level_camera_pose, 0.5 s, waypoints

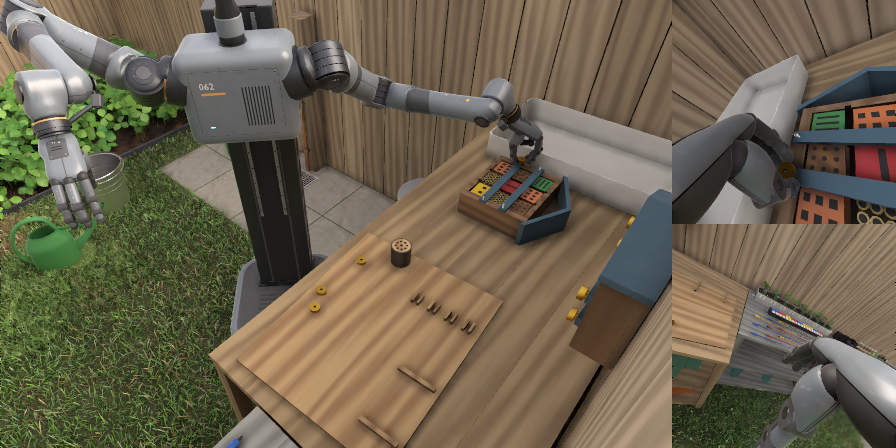R -518 593 728, 1 100 0, 37 -1 -93, 96, tips 17 -13 122, 29 106 123, 6 107 125, -18 107 121. L 504 849 1158, 0 100 -1, -100 0 5, 21, tips 17 -27 124, 25 -64 125, 6 -64 125, -13 -40 67. Base. Camera 946, -4 68 73, 100 5 0
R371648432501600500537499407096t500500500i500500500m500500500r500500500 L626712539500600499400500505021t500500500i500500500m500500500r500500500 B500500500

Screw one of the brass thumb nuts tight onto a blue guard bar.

L626712540499600499400500508001t505462483i498522492m500519491r500500497
